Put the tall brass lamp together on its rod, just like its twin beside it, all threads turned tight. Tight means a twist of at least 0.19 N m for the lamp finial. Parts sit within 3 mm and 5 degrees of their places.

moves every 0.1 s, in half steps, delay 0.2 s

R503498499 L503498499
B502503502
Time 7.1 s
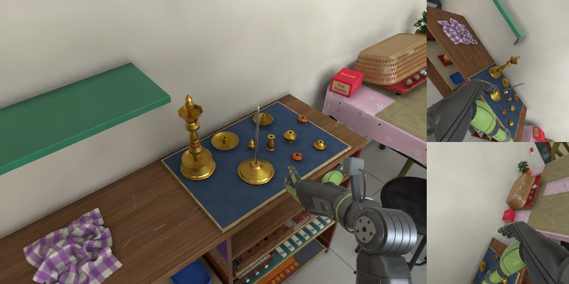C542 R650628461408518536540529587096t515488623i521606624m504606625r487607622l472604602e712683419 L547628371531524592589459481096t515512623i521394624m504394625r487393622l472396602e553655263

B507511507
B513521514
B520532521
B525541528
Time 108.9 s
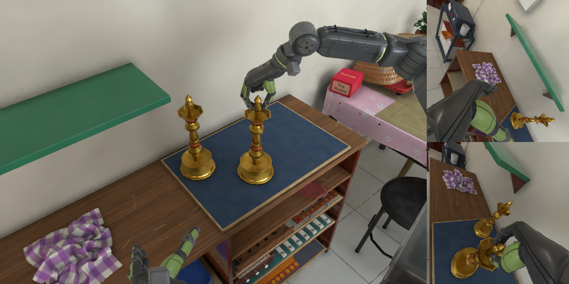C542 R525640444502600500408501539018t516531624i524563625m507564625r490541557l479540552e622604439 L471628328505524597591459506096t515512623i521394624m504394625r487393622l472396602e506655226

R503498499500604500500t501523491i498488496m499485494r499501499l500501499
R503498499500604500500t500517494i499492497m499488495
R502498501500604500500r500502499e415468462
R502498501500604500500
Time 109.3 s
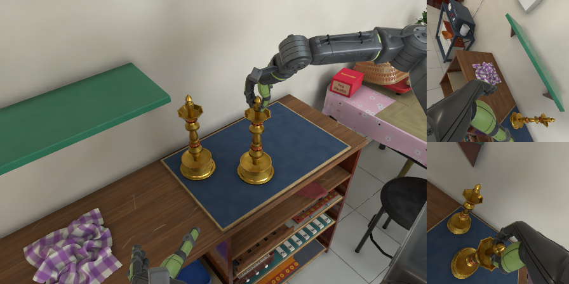C542 R524640444501600500460501592018t516531624i524563625m507564625r490542556l478542551e610595434 L471628328505524597591459506096t515512623i521394624m504394625r487393622l472396602e506655226

R503500499501604498500m499489496e409486453
R504502500499604497500e411474438
R504500500500602500500e413482435
R504498500502582501500t501521493i498491498m500488495
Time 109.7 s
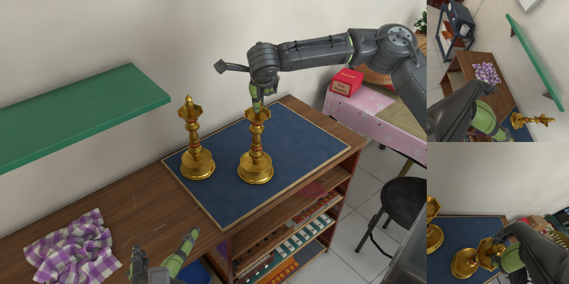C542 R524640445502600500535499594018t516531624i524563624m506563625r490543556l478542551e591590424 L471628328505524597591459506096t515512623i521394624m504394625r487393622l472396602e506655226

R504500500500544500500t500518494i498492498m500489495
Rt500521493i498491498m500488495
Rt501523492i498490497
Rt501526490i498489496m500486494
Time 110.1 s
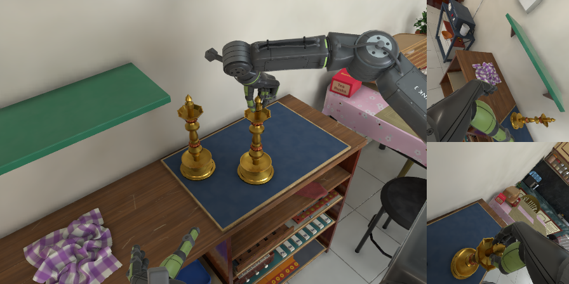C542 R524640445501600500568499574018t516530624i524563625m506563625r490543556l478542551e582591418 L471628328505524597591459506096t515512623i521394624m504394625r487393622l472396602e506655226

R503500499500500500500t500515495i499494498m500492497
R503500499500504500500t500501500i500499500m500499500
R503500499500486500500t500498500i500502500m499502500
R503500499500444500500t500496500i500504500m500504500
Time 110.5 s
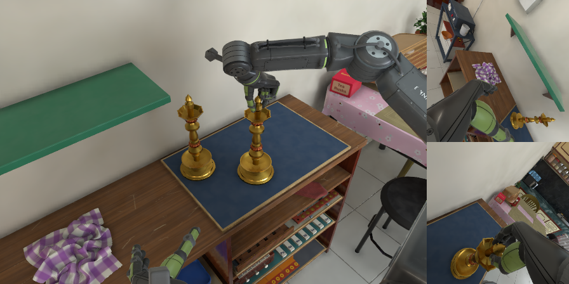C542 R524640445502600501569499573019t516530624i524563625m506564625r490543556l478542551e582591418 L471628328505524597591459506096t515512623i521394624m504394625r487393622l472396602e506655226

R504498500499410502500e574474536
R504496500499398502500t500498500
R504496500500396500500m500501500r500499501l500499501
R503496499500396500500r500499502e589506543
